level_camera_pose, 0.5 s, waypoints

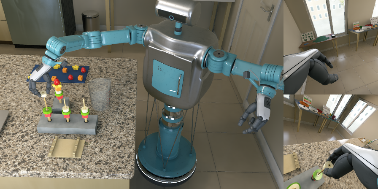R -421 776 979, 7 99 -13, -87 -1 -50, 21, tips 14 28 124, 21 64 126, 4 65 125. L 398 700 712, -49 87 -6, -12 0 99, 14, tips 15 -27 124, 15 -67 125, 7 -44 74. Base. Camera 991, 2 62 79, 100 -4 0
R395694495507599487413499450021t500500500i500500500m500500500 L599675428451587494488500599014t500500500i500500500m500500500 B500500500

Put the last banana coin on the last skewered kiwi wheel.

R395698495508599488413501451006t501508498i500493498m500498500 L600675428451587494488500599014i500501500
